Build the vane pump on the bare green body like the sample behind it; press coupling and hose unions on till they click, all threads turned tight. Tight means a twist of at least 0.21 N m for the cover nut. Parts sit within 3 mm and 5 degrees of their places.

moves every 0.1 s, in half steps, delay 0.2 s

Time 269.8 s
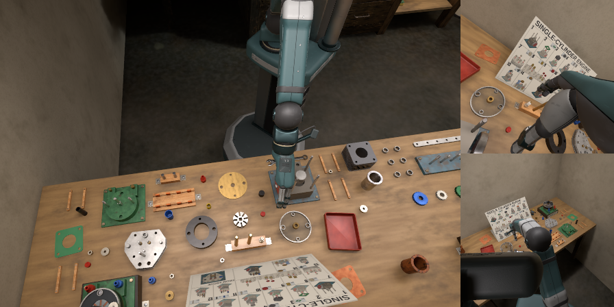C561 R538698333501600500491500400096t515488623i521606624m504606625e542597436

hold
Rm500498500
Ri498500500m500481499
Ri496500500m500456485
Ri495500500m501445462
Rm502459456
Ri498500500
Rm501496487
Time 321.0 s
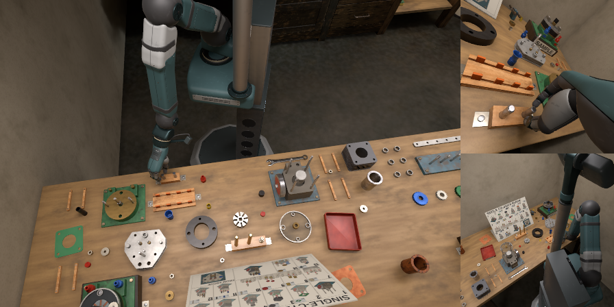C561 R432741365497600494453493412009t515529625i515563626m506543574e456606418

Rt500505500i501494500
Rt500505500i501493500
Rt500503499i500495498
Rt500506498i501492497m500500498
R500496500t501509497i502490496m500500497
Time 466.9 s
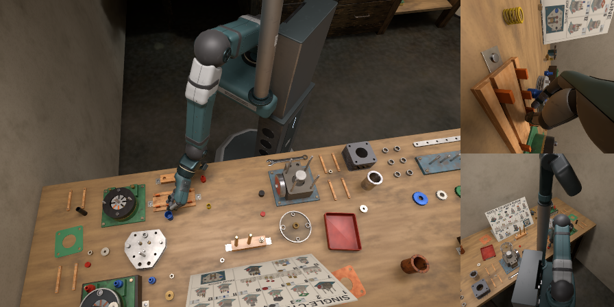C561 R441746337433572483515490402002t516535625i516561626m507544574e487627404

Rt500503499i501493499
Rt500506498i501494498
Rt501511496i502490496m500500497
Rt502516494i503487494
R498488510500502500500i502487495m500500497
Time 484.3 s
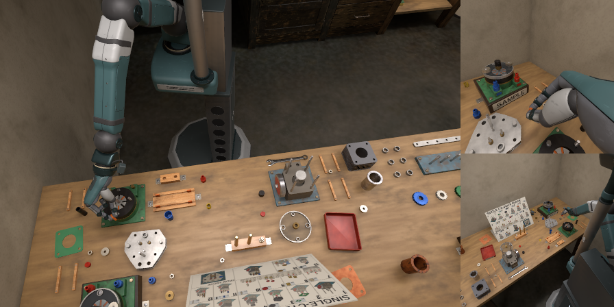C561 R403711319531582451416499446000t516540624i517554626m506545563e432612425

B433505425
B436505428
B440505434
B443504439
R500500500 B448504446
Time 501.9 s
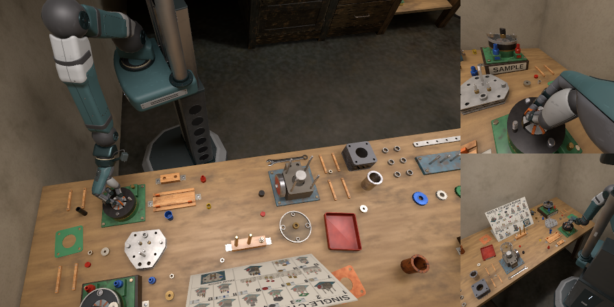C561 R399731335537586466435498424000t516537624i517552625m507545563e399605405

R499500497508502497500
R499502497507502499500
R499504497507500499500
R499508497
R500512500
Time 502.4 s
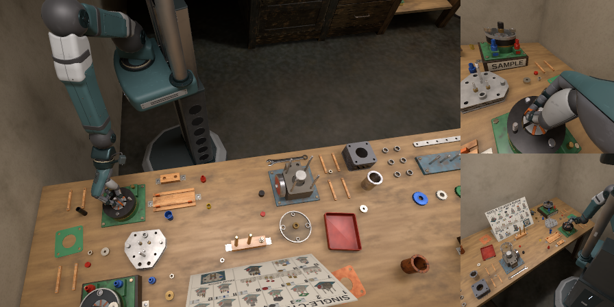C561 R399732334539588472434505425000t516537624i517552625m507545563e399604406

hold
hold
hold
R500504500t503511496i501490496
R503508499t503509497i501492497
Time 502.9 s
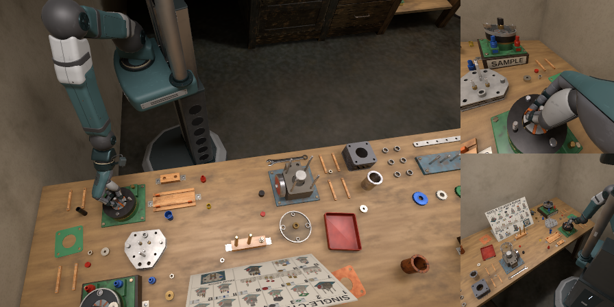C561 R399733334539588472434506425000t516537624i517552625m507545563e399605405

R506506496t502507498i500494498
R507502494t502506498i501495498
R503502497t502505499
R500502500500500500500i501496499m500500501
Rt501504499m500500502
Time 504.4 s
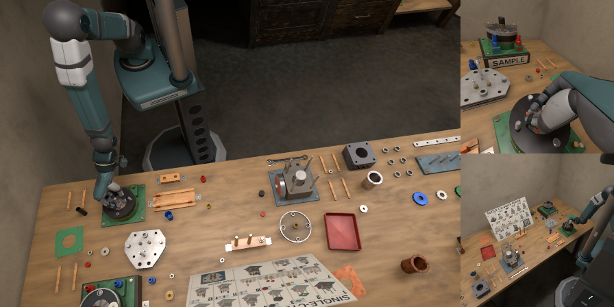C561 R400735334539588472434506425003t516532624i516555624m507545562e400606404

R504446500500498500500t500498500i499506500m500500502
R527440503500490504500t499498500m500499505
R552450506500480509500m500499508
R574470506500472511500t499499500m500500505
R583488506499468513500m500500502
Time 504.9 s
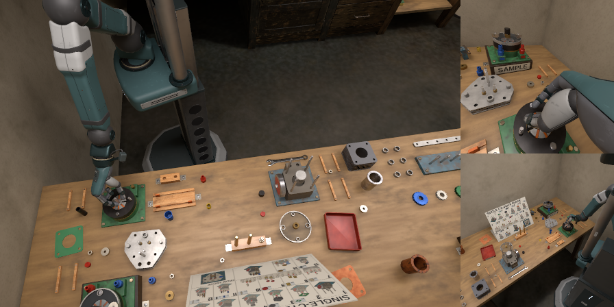C561 R405723334539589475440504420007t516531624i516563625m507544567e403599412

R586498508499466513500m500500502
R589500507499466513500
R591500507499466513500
R590500509499468513500m499500502
R590498509497468512500
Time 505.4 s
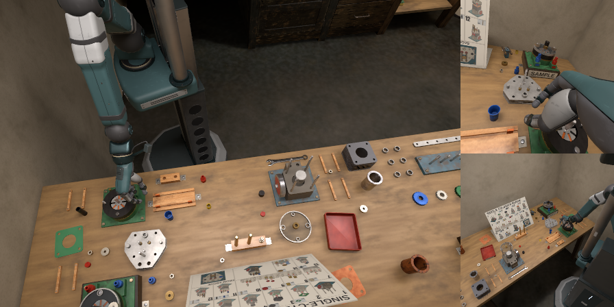C561 R424722336534593484463498407008t516531624i516563625m507544571e410597413

R590498509495468511500m500500502
R591500507495468511500m500500502
R588506508497468512500
R581528510497470512500
R570554509496474509500
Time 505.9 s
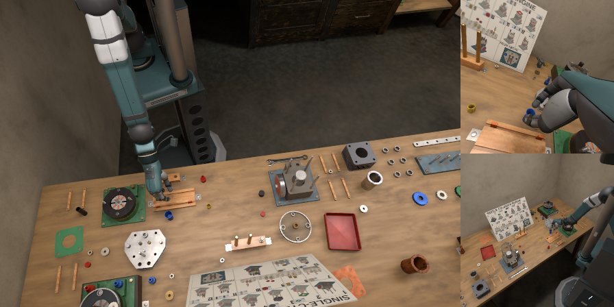C561 R449723339526596491496492400008t516531624i516563625m506543574e422598414

R544578504496484505500
R519590502
R505578502
R501560503
R502532501500500500500
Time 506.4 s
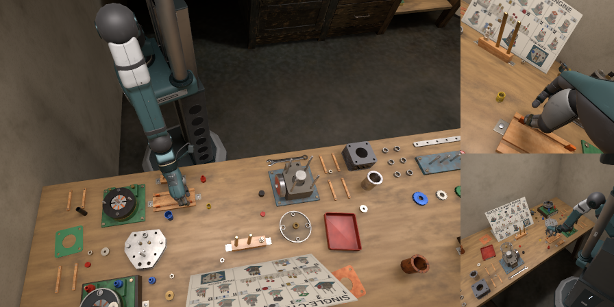C561 R459740340522597492509490401008t516531624i516563625m506543574e429609405

hold
hold
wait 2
Rt500504500i500497500
hold
Rt500504500i500497500
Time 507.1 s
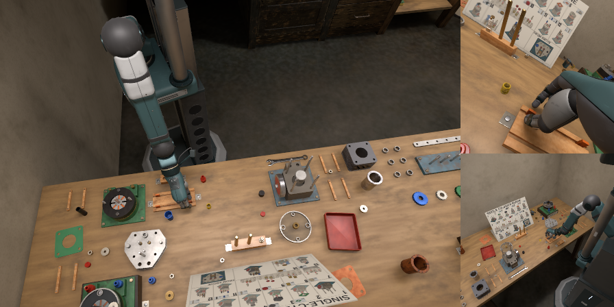C561 R459746340522597492509490401008t516531624i516563625m506543574e431615400

Rt499504500i500496500
Rt499504500
Rt499504500i500496500
Rt500504500i500496500
Rt500504500i500496500
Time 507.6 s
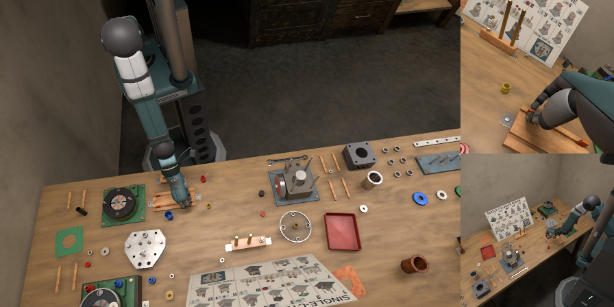C561 R459746340522597492509490401000t515537624i516558625m506543574e431615400

Rt500501500i500499500
Rt501505498i501495498m500500499
Rt502510496i502490496m500500497
Rt501513495i502488495
R500494500m500500497
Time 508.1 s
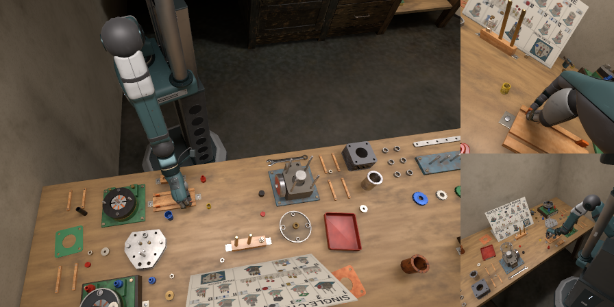C561 R459746340522597492509490401000t515539625i516556626m506543574e431615400

R500468500m500500497
R500436500m500500497
R497410501m500500497
R493398501500502500500
R475398502501508498500t502512496m500500497
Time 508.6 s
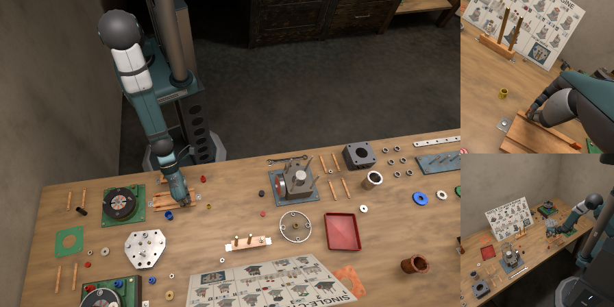C561 R459739340522597492509490401000t515540624i516554625m506544569e430610404

R454410501502516495500
R425438502501524492500m500500497
R402468500502530490500
R390490502502534490500m500501498
R388498501500536489500
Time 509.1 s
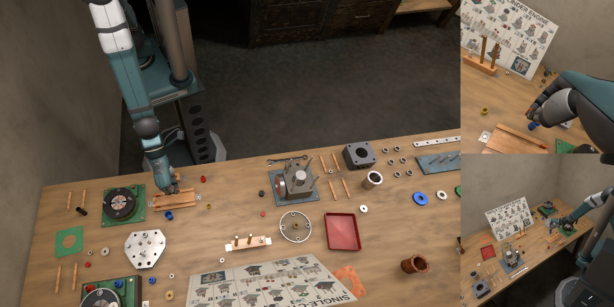C561 R447715340526596490495490401000t515540624i516554625m506544565e418593420

R387500503500536489500
R387502503500536489500
R385502502500538489500
R385502502499536488500
R387504503498536490500
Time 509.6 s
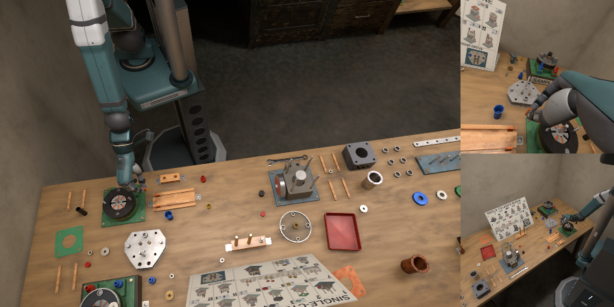C561 R422714340531593482465493406000t515540624i516554625m506545564e410591422

R391510504498534490500
R413540503499528493500
R440572502500518496500
R468578499499510497500
R485564500
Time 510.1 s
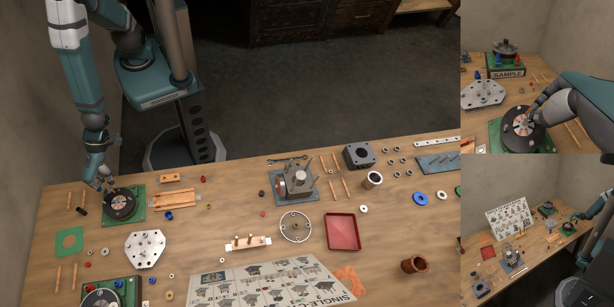C561 R395717341533590471438497422000t515540624i516554625m506545564e400593419

R495536502
R497512503
hold
hold
R502506501501498503500
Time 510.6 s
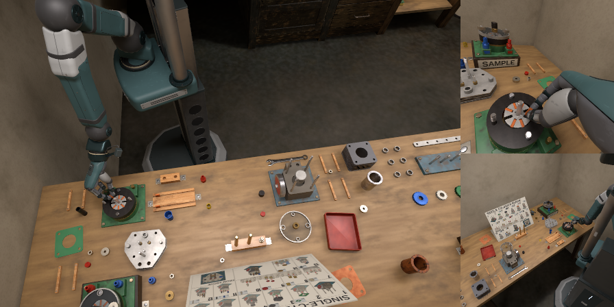C561 R391731340532589469434497424000t515540624i516554625m506545564e396602408

R504510500
R503512499
R500512500
R500508500500500500500
hold
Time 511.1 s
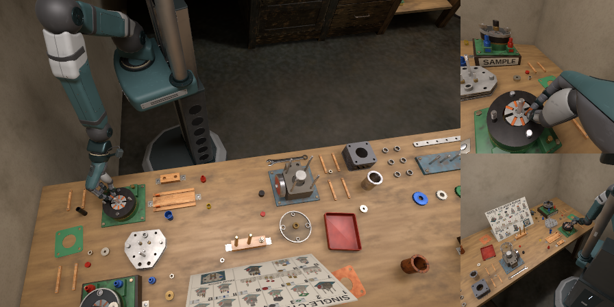C561 R391732341532590470435497424000t515540624i516554625m506545564e396604407

Rt503513495m500500499
hold
Rt502511496i501491497
R500504500t502509497i501493498
R501506498t502508497i501494498
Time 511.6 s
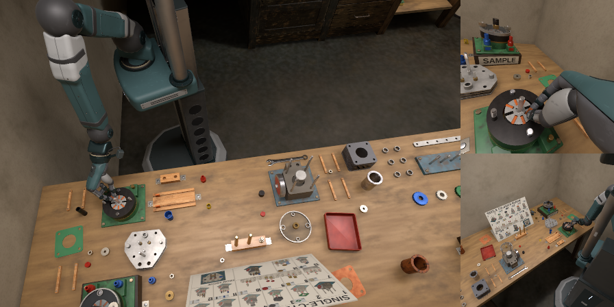C561 R391733340532590470435497424000t515540624i516554625m506545563e396604406

R504506495500498500500t502507498i501495498
R506502496t501506498
R505500498t501505499i501496499m500500501
Rt501504499i501497499
Rt500501500i500499500
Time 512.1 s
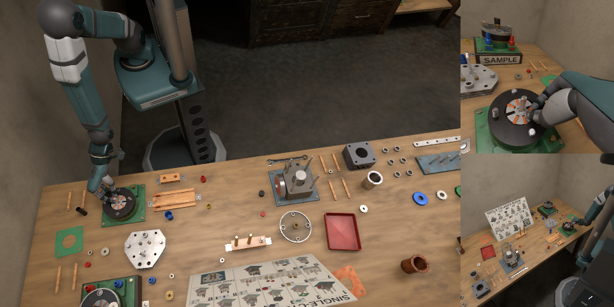C561 R392734340532590470436497423000t515540624i516555625m506545563e396605406

Rt500499500i499501500m500500499
Rt500497500i499503500m500500499
Rt500496500i499503500
hold
Rt500497500i500501500
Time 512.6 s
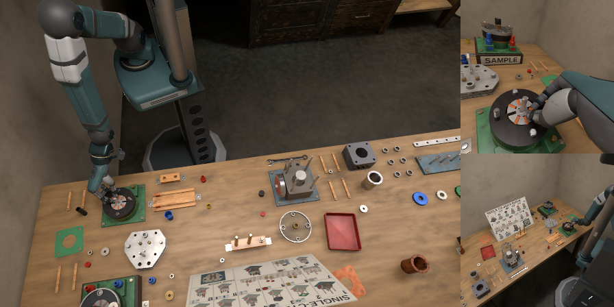C561 R393734340532590470436497423000t515538624i516558625m506545563e396605405

hold
Rt500498500
Rt500498500
R500496500t500494500i500503500m500500502
R498470499499498502500t499493500i499505500m500501504
R499442497500496504500t499496500m500500505
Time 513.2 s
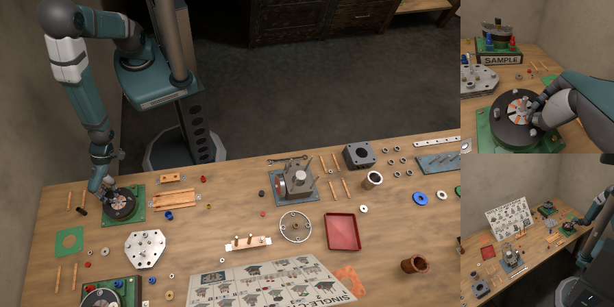C561 R393734340532590470436497423002t516535624i516559625m506545563e396605405

R500428491501488512500t500499500m500498507
R501432483504478521500m500498506
R502454477505474524500m500500503
R502476477504474526500m500500502
R501492478504472526500m500500502
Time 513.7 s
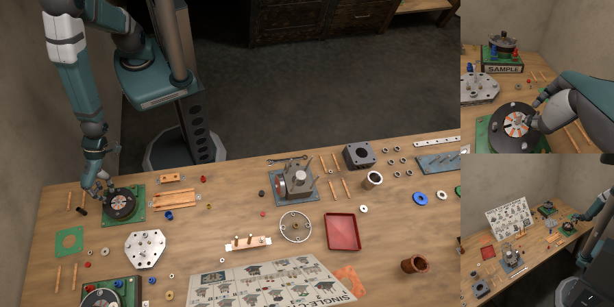C561 R392720337525594475446492416009t515530624i515564625m506543571e399595416

R501498478504472526500
R501500478504474526500m500500502
R501498478502474525500
R500496480502474525500
R501498483504474526500
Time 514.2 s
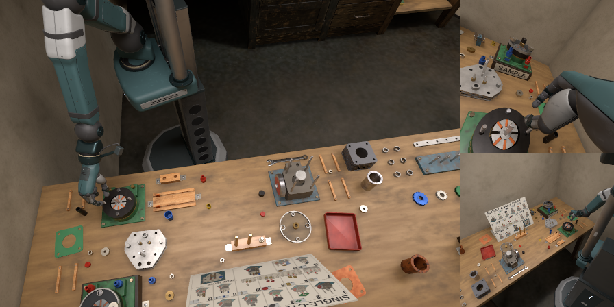C561 R391718332509598482469486406009t515530624i515564625m507543574e399596415

R502496481504474526500
R502496481502474525500
R501496478502474525500
R500496480502474525500
R502494481502474525500
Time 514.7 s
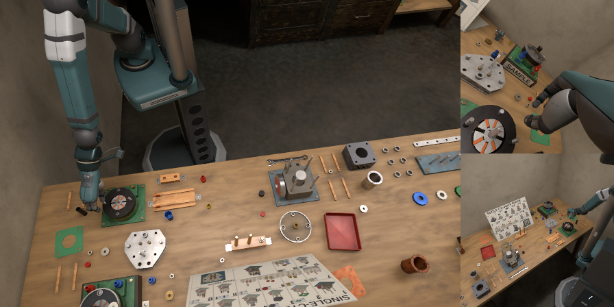C561 R391717327488598485499484401009t515530624i515564625m507543574e400598413

R501492483502474525500
R500492485502478521500
R500494489502484514500
R500496496501492507500
hold
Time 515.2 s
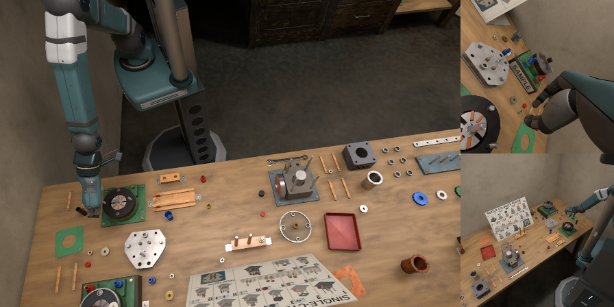C561 R390715322471594482524489404009t515530624i515564625m507543574e401598412

hold
R500500500500500500500
B499500500
B493500498
B481500495
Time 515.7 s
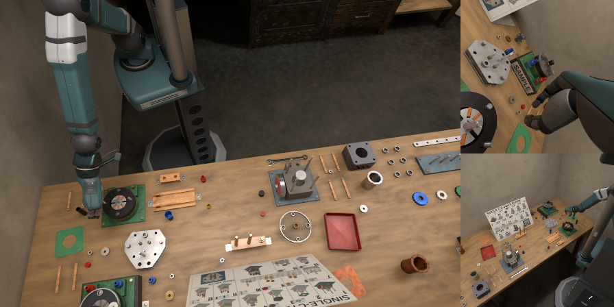C561 R390715321470594482527490404009t515530624i515564625m507543574e401598412

B466500491
B454501488
B445501485
B440501485
B438501485
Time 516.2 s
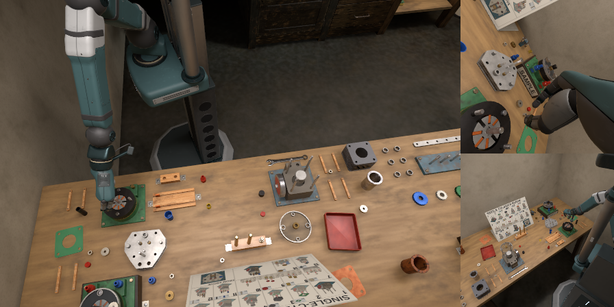C561 R402715330469594483523490403009t515530624i515564625m507543574e416598421

B440501484
B445501485
B452501488
B463500491
B477500495
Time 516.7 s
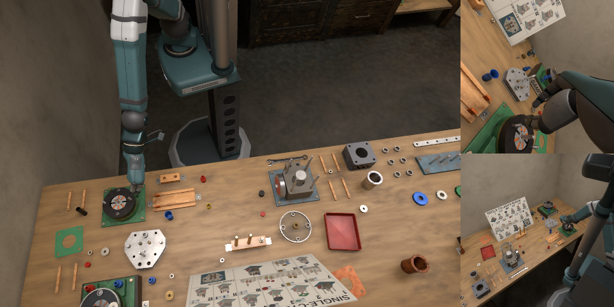C561 R421715343468594485518490402009t515530624i515564625m507543574e437598431

B490500497
hold
hold
hold
hold
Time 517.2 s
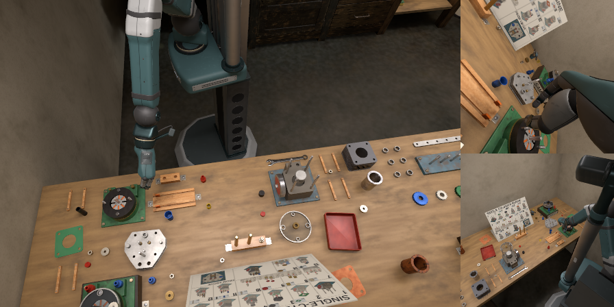C561 R426715346468594485517490402009t515530624i515564625m507543574e447598435

hold
R500500500
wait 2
R502526501
R504556502
R508580501500498500500
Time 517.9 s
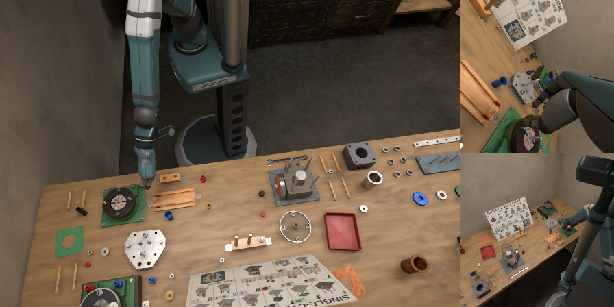C561 R427715346468594485517490402009t515530624i515564625m507543574e447598435

R510592502
R507592503
R506584501
R506566501
R504546502
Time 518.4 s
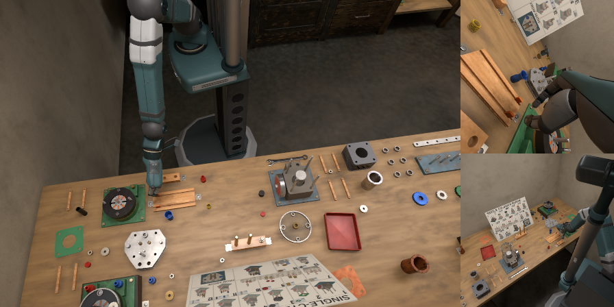C561 R428735346468594485518490402009t515530624i515564625m507543574e445610423

R502522501
R500506500
hold
hold
R499500502
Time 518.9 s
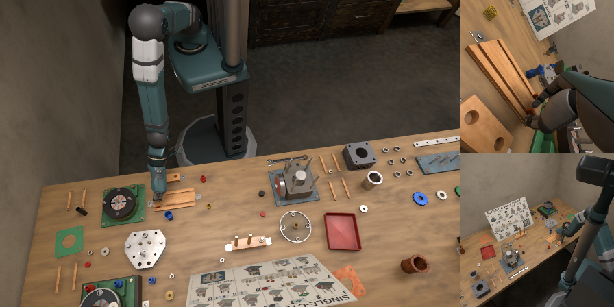C561 R429746346468594485518490402009t515530624i515564625m507543574e444618418

R497500503t500504500i501495500
hold
Ri501495500
Rt500503500i500495500
Ri500495500
Rt500503500i500495500
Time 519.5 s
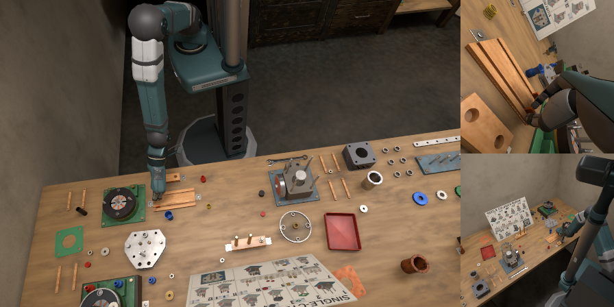C561 R428746347468594485518490402003t515534624i516559625m507543574e444618418

Rt500503501i501495500
Rt500503501i501496500
Rt500500499i501498499
Rt500505498i501493498m500500499
Rt501510496i502489495m500500497
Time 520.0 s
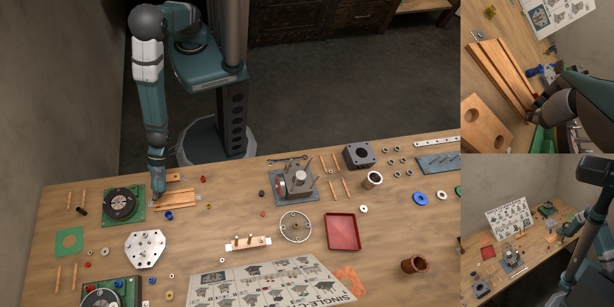C561 R428746347468594485518490402000t515536625i516554626m507543574e444618418

Rt501514495i501488495
R499494502i502489495m500500497
R499468502t501513496i502487495m500500497
R500436500m500500497
R500410500m500500497
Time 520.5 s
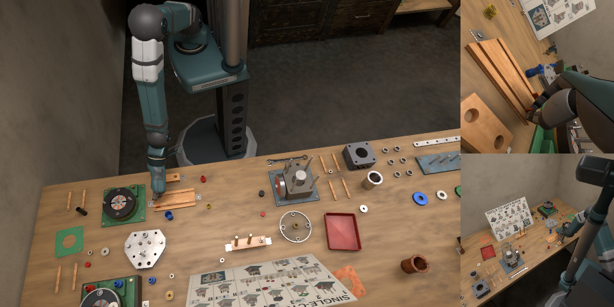C561 R428746347468594485518490402000t515537624i516552625m507544571e444618418

R496400498
R474410491501502503500m500500497
R447430481500504504500
R422460470499506506500t502512496m500500497
R406490465500508509500
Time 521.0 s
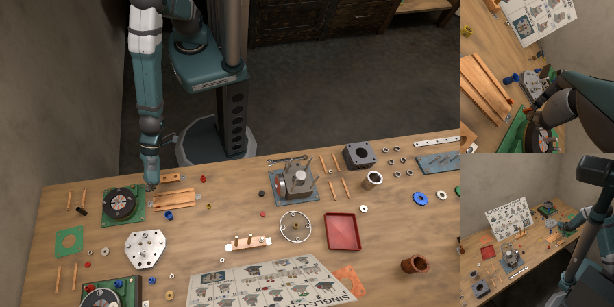C561 R425722345467593485517490402000t515538624i516552626m507544566e445602431

R408518466501508507500
R421538472501506507500m500501498
R452550485
R482552496
R497532501
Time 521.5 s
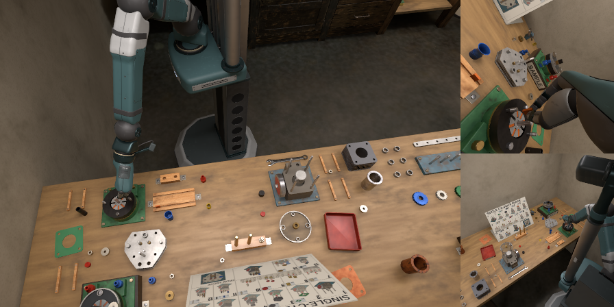C561 R403724337461591488512492401000t515538624i516552626m507544563e436611425

hold
R501502503
hold
R502502501498500499500
R500504500496502500500
